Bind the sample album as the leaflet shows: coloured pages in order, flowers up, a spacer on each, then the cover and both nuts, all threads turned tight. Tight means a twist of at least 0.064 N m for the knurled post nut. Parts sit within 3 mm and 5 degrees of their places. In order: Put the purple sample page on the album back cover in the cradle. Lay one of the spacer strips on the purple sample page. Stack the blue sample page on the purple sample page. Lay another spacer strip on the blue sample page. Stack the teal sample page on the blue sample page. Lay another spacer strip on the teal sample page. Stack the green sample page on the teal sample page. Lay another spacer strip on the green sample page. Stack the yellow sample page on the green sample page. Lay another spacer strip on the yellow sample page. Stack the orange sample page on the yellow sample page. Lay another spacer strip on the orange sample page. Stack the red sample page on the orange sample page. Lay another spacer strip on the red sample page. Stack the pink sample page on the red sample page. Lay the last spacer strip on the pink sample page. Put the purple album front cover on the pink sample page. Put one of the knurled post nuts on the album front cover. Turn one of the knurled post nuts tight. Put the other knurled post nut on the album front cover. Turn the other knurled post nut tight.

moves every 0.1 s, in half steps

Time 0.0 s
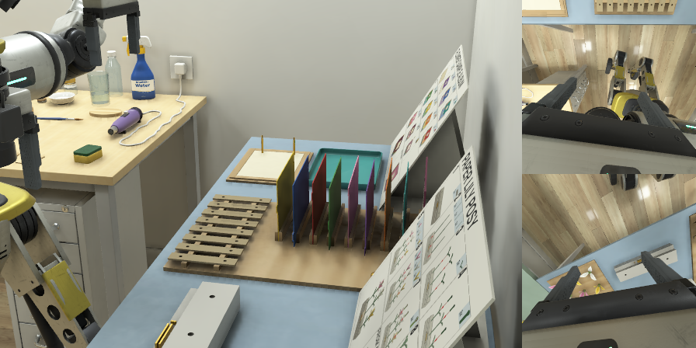C521 R422584441500600500543500590110e352541429 L429571586500600500456500410110e418527656

hold
R500496500 L500496500
R500484500e500484500 L500484500e500484500
R500468500e500466500 L500468500e500466500
R500454500e500456500 L500454500e500456500
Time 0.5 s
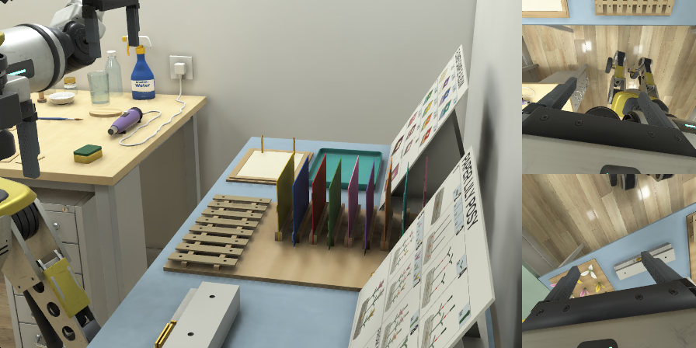C521 R422579441500600500543500590110e352538429 L430566586500600500456500410110e418524656

R500448500e501454501 L500448500e499456499
R500450500e501456501 L500450500e499456499
R500458500e500458500 L500458500e500458500
R500460500e500460500 L500460500e500458500
R500460500e500460500 L500460500e500458500
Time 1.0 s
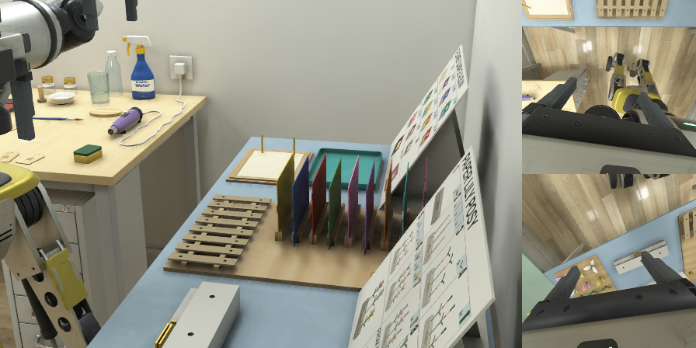C521 R422567441500600500543500590110e352526429 L429554586500600500456500410110e418512656

R500458500e500458500 L500458500e500458500
R500460500e500458500 L500460500e500458500
R500466500e499460499 L500466500e501460501
R500480500e499472499 L500480500e503470503
hold
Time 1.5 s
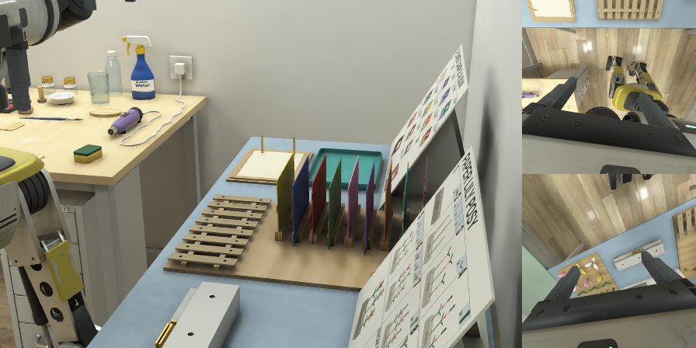C521 R422559441500600500543500590110e352516429 L429546586500600500456500410110e418502656

hold
hold
R500498500
hold
B500500502
B499500509
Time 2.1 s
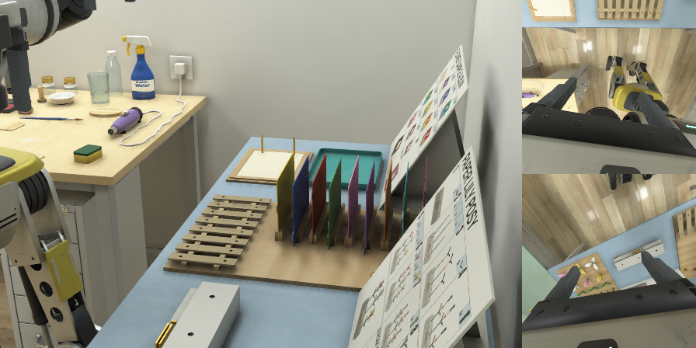C521 R422559441500600500543500590110e352516429 L429546586500600500457500410110e418502656

B499500520
B498500530
R501500501 B498500540
R501500501 B497500549
L499500501 B497500557
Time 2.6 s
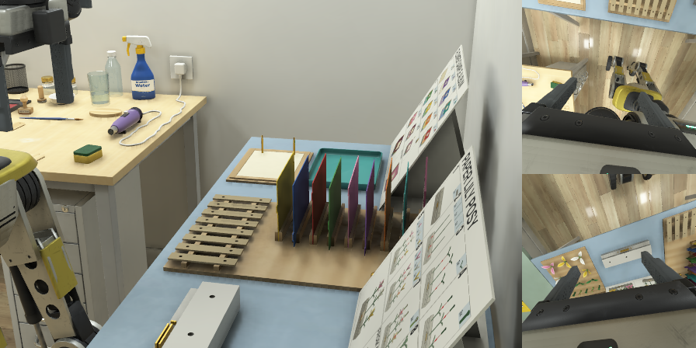C521 R436559451500600500530500595110e366516429 L423546595500600500470500405110e404502662

R501498501 B497500564
B496500570
B496499575
B496499579
R500500500 B496500581
